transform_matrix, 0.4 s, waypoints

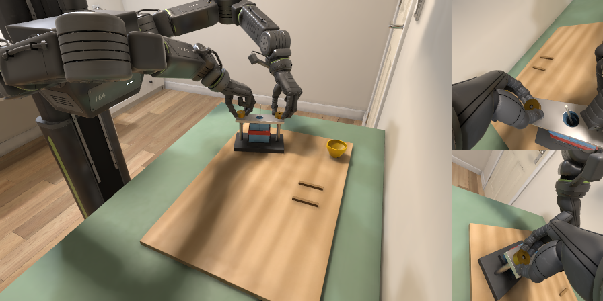R 447 140 903, 9 8 -99, 69 71 12, 19, tips 12 22 104, 20 55 105, 5 54 105, -8 35 48, -18 35 43. L 554 178 901, -12 -20 -97, -87 49 1, 18, tips 20 -24 105, 17 -55 105, 7 -54 104, -8 -35 47, -18 -34 43. Base. Camera 736 -518 1261, -38 73 -57, 90 44 -4
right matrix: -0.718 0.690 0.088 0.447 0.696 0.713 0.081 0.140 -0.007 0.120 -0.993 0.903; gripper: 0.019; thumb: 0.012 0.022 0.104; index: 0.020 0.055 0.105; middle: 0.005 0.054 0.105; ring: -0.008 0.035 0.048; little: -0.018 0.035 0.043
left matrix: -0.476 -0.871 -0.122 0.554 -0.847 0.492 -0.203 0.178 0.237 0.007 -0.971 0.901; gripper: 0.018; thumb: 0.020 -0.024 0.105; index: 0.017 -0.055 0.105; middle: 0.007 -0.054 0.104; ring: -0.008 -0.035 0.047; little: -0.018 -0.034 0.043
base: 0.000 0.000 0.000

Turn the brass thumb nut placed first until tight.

right matrix: -0.717 0.692 0.089 0.447 0.697 0.711 0.092 0.141 0.000 0.128 -0.992 0.904; gripper: 0.004; thumb: 0.018 0.050 0.093; index: 0.018 0.041 0.100; middle: 0.005 0.042 0.099; ring: -0.009 0.036 0.047; little: -0.018 0.034 0.043
left matrix: -0.519 -0.845 -0.133 0.552 -0.823 0.535 -0.191 0.177 0.233 0.011 -0.973 0.902; gripper: 0.002; thumb: 0.013 -0.063 0.082; index: 0.017 -0.034 0.097; middle: 0.004 -0.038 0.097; little: -0.018 -0.035 0.042
